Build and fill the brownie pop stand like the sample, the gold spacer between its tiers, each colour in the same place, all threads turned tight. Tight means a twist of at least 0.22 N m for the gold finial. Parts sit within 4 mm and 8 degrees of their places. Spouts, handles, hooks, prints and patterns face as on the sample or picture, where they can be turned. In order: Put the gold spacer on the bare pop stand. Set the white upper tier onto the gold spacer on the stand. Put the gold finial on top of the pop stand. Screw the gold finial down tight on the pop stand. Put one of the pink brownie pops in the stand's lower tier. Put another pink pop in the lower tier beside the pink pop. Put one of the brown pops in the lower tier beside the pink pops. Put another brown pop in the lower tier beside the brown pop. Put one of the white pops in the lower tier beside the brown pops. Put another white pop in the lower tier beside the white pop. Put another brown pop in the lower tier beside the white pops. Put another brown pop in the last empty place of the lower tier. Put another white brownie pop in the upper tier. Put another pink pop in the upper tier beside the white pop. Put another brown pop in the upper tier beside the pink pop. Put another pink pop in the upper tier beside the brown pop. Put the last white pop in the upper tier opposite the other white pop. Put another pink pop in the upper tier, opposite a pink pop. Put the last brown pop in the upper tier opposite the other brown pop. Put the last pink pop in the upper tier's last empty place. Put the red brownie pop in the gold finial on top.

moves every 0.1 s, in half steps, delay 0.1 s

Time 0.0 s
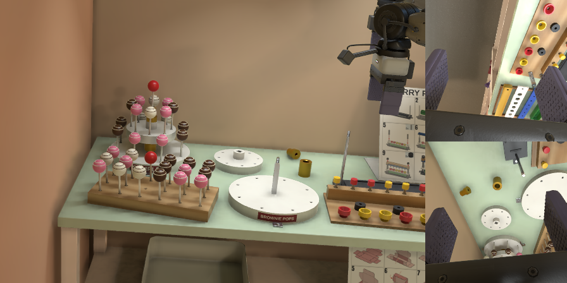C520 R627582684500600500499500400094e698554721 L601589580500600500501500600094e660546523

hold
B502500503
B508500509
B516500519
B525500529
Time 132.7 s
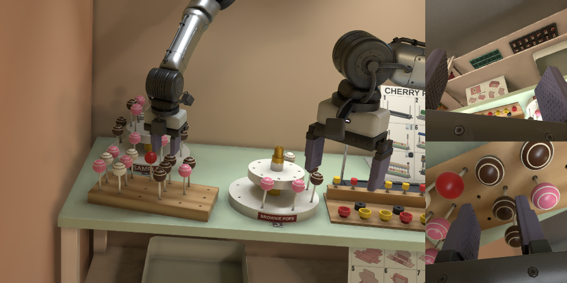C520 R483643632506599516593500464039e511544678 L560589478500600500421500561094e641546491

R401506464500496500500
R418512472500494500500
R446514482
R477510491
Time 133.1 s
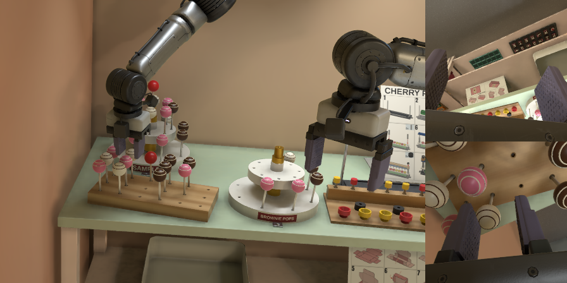C520 R460645624506599516595499468039e507550659 L560589478500600500421500561094e641546491

R496504498
hold
hold
R499520498503500501500
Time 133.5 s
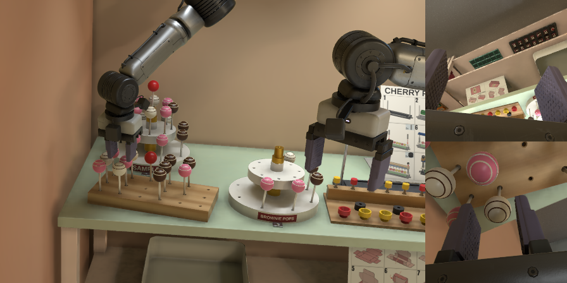C520 R459646623506599516595500468039e507551658 L560589478500600500421500561094e641546491

R497540495506500498500
R499548491
R501538494
R500522500
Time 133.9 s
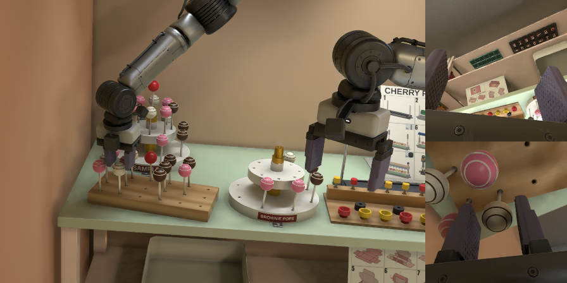C520 R459653622507598519595499468039e508556647 L560589478500600500421500561094e641546491

R500508500
hold
R498500501500500500494
hold
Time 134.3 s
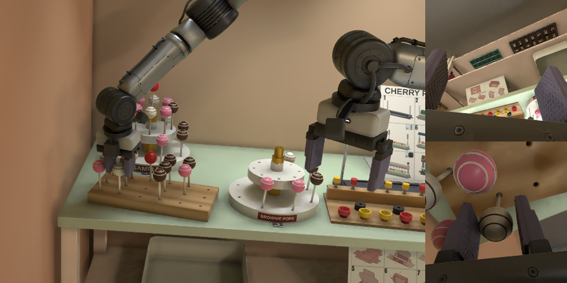C520 R459655622507598519595500468039e508556646 L560589478500600500421500561094e641546491

hold
hold
hold
hold
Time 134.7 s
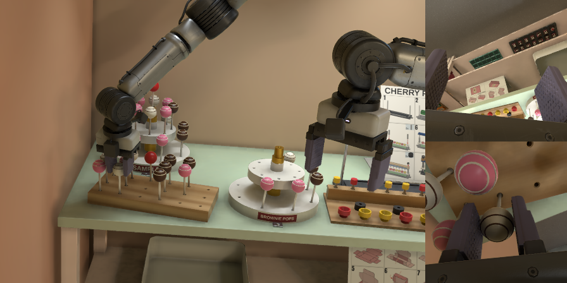C520 R459655622507598519595500468033e508556646 L560589478500600500421500561094e641546491

hold
hold
R500500500500500500497
hold
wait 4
